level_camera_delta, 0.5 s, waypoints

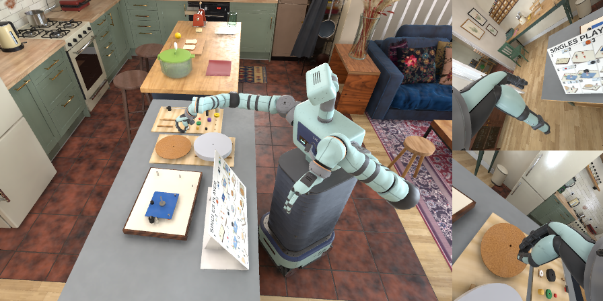R -225 917 1154, 0 100 0, -94 0 35, 8, tips 12 28 104, 20 45 104, 6 51 106. L 230 700 531, 0 100 1, 77 0 64, 81, tips 13 10 103, 18 -89 104, 3 -90 105. Base. Camera 1089, 1 68 74, 100 -1 0

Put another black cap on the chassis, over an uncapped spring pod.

R503498501500500500492t500505499i500499500m500496499 L504499501500500500500 B528513563
